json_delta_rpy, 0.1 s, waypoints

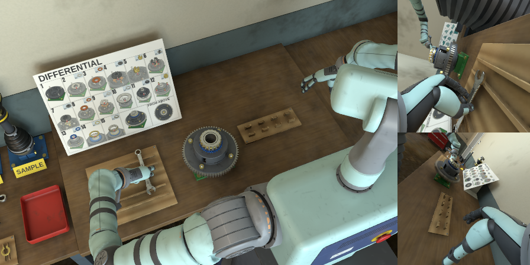R 421 -269 153, 0 0 -100, 50 87 1, 81, tips 13 -8 104, 18 86 105, 4 86 105. L 409 352 25, 41 -17 -90, 3 99 -17, 9, tips 13 -28 104, 18 -50 106, 4 -48 104. Base. Camera -170 375 1180, 49 -18 -85, -37 -93 -1

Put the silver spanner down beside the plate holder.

{"right": {"position": {"x": 0.1, "y": -0.6, "z": -0.4}, "rotation": {"roll": -0.3, "pitch": 0.2, "yaw": -0.4}, "grip": 0.99, "thumb": {"thumb_x": 0.1, "thumb_y": 0.3, "thumb_z": 0.6}, "index": {"index_x": 0.9, "index_y": -0.8, "index_z": 0.1}, "middle": {"middle_x": 0.0, "middle_y": 0.2, "middle_z": 0.0}}, "left": {"position": {"x": 0.0, "y": 0.1, "z": 0.2}, "rotation": {"roll": 0.8, "pitch": 0.0, "yaw": -0.3}, "grip": 0.12, "thumb": {"thumb_x": 0.0, "thumb_y": 1.0, "thumb_z": 0.0}, "index": {"index_x": 0.0, "index_y": -1.0, "index_z": 0.0}, "middle": {"middle_x": 0.0, "middle_y": -1.0, "middle_z": 0.0}}, "base": {"forward": -0.6, "left": 0.0, "turn_left": 0.0}}
